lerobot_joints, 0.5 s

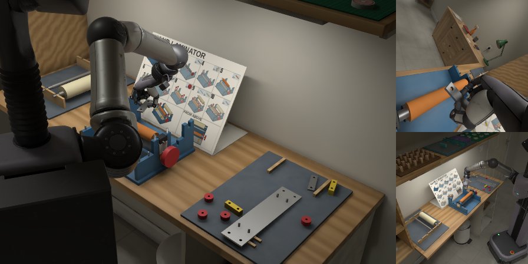R joints 129 2 -46 88 -105 75 55, 500 -319 1032, -1 -1 -100, 61 79 -1, 8, tips 15 24 90, 15 53 91, 5 37 54, -8 31 50. Torso joints 816. Base. Camera -782 -38 1779, 79 -28 -54, -32 -95 2
{"j1.pos": 128.6, "j2.pos": 2.1, "j3.pos": -46.1, "j4.pos": 87.8, "j5.pos": -104.7, "j6.pos": 75.5, "j7.pos": 54.5, "grip.pos": 10, "thumb_x.pos": 14.8, "thumb_y.pos": 24.4, "thumb_z.pos": 90.1, "index_x.pos": 14.8, "index_y.pos": 53.0, "index_z.pos": 91.2, "middle_x.pos": 5.1, "middle_y.pos": 36.9, "middle_z.pos": 53.9, "ring_x.pos": -8.2, "ring_y.pos": 31.1, "ring_z.pos": 50.5, "t1.pos": 816.3, "forward.pos": 0.0, "left.pos": 0.0, "turn_left.pos": 0.0}

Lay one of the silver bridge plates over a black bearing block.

{"j1.pos": 123.3, "j2.pos": -9.9, "j3.pos": -42.2, "j4.pos": 74.8, "j5.pos": -95.8, "j6.pos": 61.1, "j7.pos": 88.8, "grip.pos": 0, "thumb_x.pos": 15.3, "thumb_y.pos": 29.4, "thumb_z.pos": 88.0, "index_x.pos": 15.9, "index_y.pos": 46.9, "index_z.pos": 88.7, "middle_x.pos": 5.0, "middle_y.pos": 36.9, "middle_z.pos": 54.5, "ring_x.pos": -8.2, "ring_y.pos": 31.1, "ring_z.pos": 50.5, "t1.pos": 816.0, "forward.pos": 0.0, "left.pos": 0.0, "turn_left.pos": 0.0}
